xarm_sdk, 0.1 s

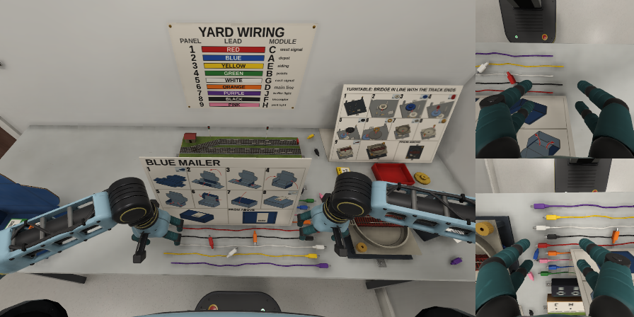R 317 -221 914, 0 0 -100, 0 100 0, 71, tips 19 -44 131, 19 44 131, -19 44 131, -19 -44 131. L 298 209 914, 0 0 -100, 0 100 0, 66, tips 19 41 131, 19 -41 131, -19 -41 131, -19 41 131. Base. Head 1 53. Camera 126 -1 1503, 60 1 -80, 1 -100 0
right.set_servo_cartesian([316.6, -221.0, 913.6, 180.0, 0.0, 179.8])
right.set_gripper_position(544)
right.move_thumb(18.7, -43.9, 130.9)
right.move_index(18.6, 43.8, 131.3)
right.move_middle(-18.6, 43.7, 131.2)
right.move_ring(-18.6, -43.7, 131.2)
left.set_servo_cartesian([297.8, 209.0, 914.0, 180.0, 0.0, 180.0])
left.set_gripper_position(500)
left.move_thumb(18.5, 40.9, 130.8)
left.move_index(18.6, -41.0, 131.1)
left.move_middle(-18.6, -41.0, 131.3)
left.move_ring(-18.6, 41.3, 131.1)
base.move(0.0, 0.0, 0.0)
head.move(0.9, 53.3)

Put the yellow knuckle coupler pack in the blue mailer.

right.set_servo_cartesian([316.7, -220.3, 913.8, 180.1, 0.0, 179.8])
right.set_gripper_position(548)
right.move_thumb(18.7, -43.3, 130.9)
right.move_index(18.6, 44.1, 131.3)
right.move_middle(-18.6, 43.7, 131.1)
right.move_ring(-18.6, -43.6, 131.1)
left.set_servo_cartesian([297.8, 209.6, 913.9, 180.1, 0.1, 180.0])
left.set_gripper_position(502)
left.move_thumb(18.5, 41.9, 130.7)
left.move_middle(-18.6, -41.2, 131.2)
left.move_ring(-18.6, 42.0, 131.1)
base.move(4.5, -47.5, 0.0)
